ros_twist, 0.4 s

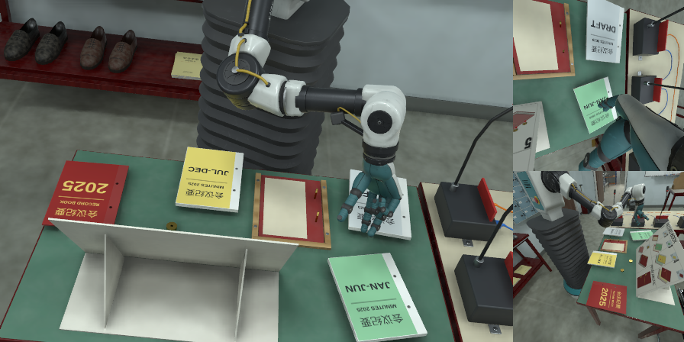R 398 -574 196, -6 -70 -71, 42 63 -66, 96, tips 15 -12 123, 23 106 124, 6 106 125, -10 40 66, -21 39 60. Base. Camera 467 -1396 991, -25 71 -66, 90 42 11

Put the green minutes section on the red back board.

twist: {linear: {x: 0.025, y: 0.078, z: -0.062}, angular: {x: 0.17, y: 0.39, z: 0.53}}
gripper: {position: 0.096}
thumb: {thumb_x: 0.000, thumb_y: 0.000, thumb_z: 0.000}
index: {index_x: 0.000, index_y: 0.000, index_z: 0.000}
middle: {middle_x: 0.000, middle_y: 0.000, middle_z: 0.000}
ring: {ring_x: 0.000, ring_y: 0.000, ring_z: 0.000}
little: {little_x: 0.000, little_y: 0.000, little_z: 0.000}
cmd_vel: {linear: {x: 0.000, y: 0.000}, angular: {z: 0.000}}
